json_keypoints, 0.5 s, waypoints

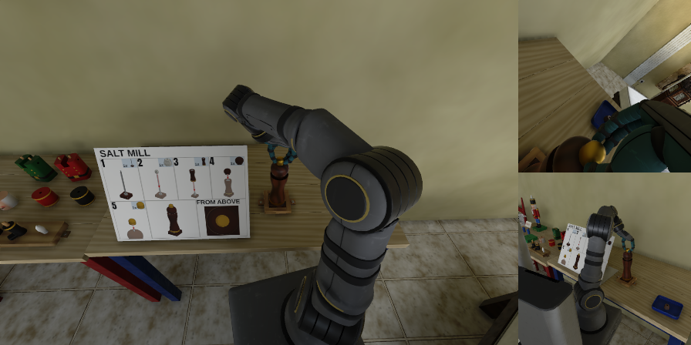R 427 -22 1018, 2 1 -100, -18 -98 -1, 18, tips 12 24 104, 20 55 105, 6 53 105. Base. Camera 17 140 1445, 65 -16 -74, -23 -97 0
{"arm": {"points": [424.7, -23.4, 1138.3, 430.0, -3.5, 1018.6, 423.2, -40.5, 1018.0], "thumb": [11.9, 23.6, 103.8], "index": [20.3, 55.0, 105.1], "middle": [5.6, 52.7, 104.7]}, "base": [0.0, 0.0, 0.000]}

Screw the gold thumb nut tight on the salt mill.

{"arm": {"points": [425.9, -22.8, 1137.9, 436.3, -4.6, 1017.9, 416.3, -41.2, 1017.9], "thumb": [11.7, 21.1, 104.0], "index": [20.3, 56.4, 105.3], "middle": [5.7, 55.3, 105.0]}, "base": [0.2, -0.2, 0.000]}
